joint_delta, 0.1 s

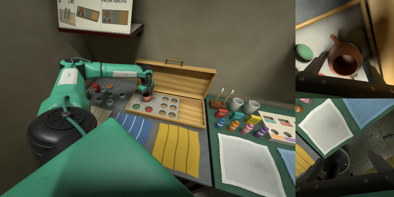R joints 107 60 -93 113 -77 98 -126, 512 -301 305, 0 0 -100, 0 -100 0, 110. L joints 66 70 -82 99 -100 78 -64, 534 462 42, -1 0 -100, 100 -6 -1, 90. Torso joints 635. Base. Head 43 46. Camera 112 55 629, 51 47 -72, 68 -73 0

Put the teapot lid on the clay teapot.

L512505509507508519500500 B500500500
